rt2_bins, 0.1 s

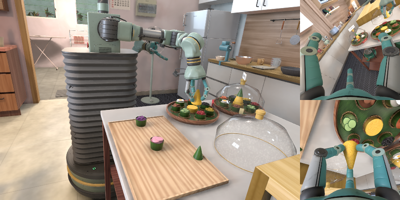R 392 -534 842, 16 -13 -98, 95 27 12, 34, tips 0 -24 147, 22 13 147, -22 12 147. L 434 26 998, 52 -85 -7, -85 -52 -12, 142, tips 0 82 147, 71 -41 147, -71 -41 147. Base. Camera -57 -1217 1110, 29 89 -35, 95 -30 5

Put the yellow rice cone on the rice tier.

0 134 141 125 128 128 135 220 128 128 128 128 128 128 128 128 128 128 128 128 128 128 128 0 128 128 128 128 128 128 128 128 128 128 128 128
